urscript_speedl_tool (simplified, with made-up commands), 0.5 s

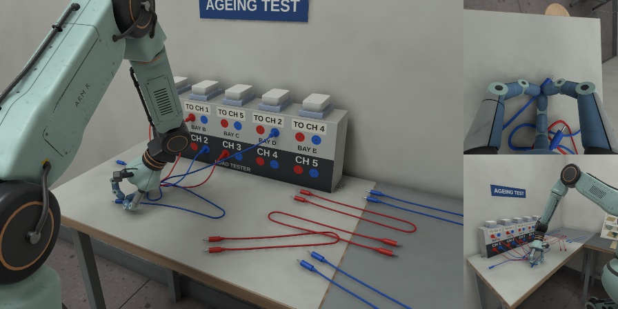R -298 540 858, -60 80 9, -26 -30 92, 7, tips 0 -10 133, 11 6 132, -9 8 133. Base. Camera 546, -1 43 90, 100 3 0

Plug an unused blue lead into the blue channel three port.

speedl(in_tool([0.000, 0.000, 0.000, 0.00, 0.00, 0.00]), a=5)
rq_move(255)
set_thumb([0.000, 0.003, -0.005])
set_index([-0.005, -0.003, -0.005])
set_middle([0.006, -0.004, -0.006])
set_base([0.000, 0.000, 0.000])
